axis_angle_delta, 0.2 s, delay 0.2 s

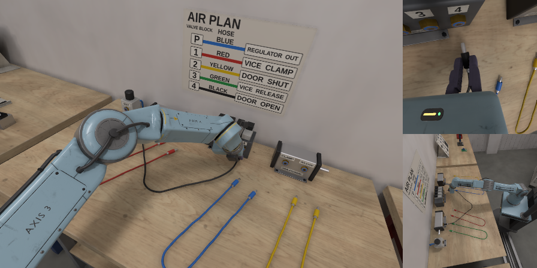R 823 127 61, 56 -4 -82, 40 -86 32, 13. Base. Camera 325 -167 571, 56 57 -60, 75 -65 8

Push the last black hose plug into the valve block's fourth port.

position: 1.8 1.0 0.1; rotation: 0.65 0.67 -0.37 0.2; gripper: 0.0
base: 0.0 0.0 0.0
